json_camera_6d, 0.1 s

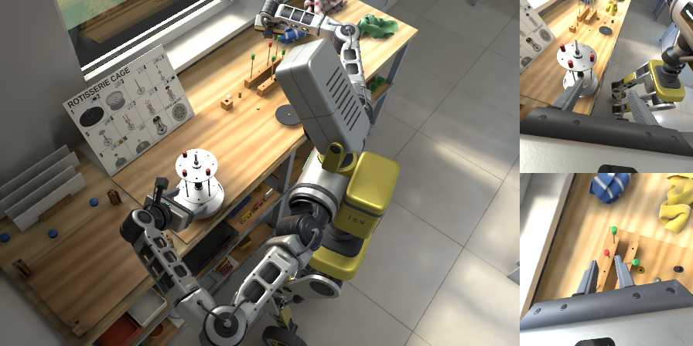R 42 -544 1687, 3 11 99, 98 18 -5, 30. L -187 73 1120, 39 -22 89, 85 47 -26, 80. Base. Camera 1276, 7 -58 -81
{"right": {"position": [0.042, -0.544, 1.687], "rotation": [0.184, -0.978, 0.098, 0.982, 0.179, -0.051], "gripper": 0.030}, "left": {"position": [-0.187, 0.073, 1.120], "rotation": [0.359, -0.858, -0.367, 0.846, 0.465, -0.261], "gripper": 0.080}, "base": [0.000, 0.000, 0.000]}

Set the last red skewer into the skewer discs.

{"right": {"position": [0.042, -0.543, 1.691], "rotation": [0.183, -0.978, 0.097, 0.983, 0.179, -0.049], "gripper": 0.030}, "left": {"position": [-0.187, 0.073, 1.120], "rotation": [0.359, -0.858, -0.367, 0.846, 0.465, -0.261], "gripper": 0.080}, "base": [0.000, 0.000, 0.000]}
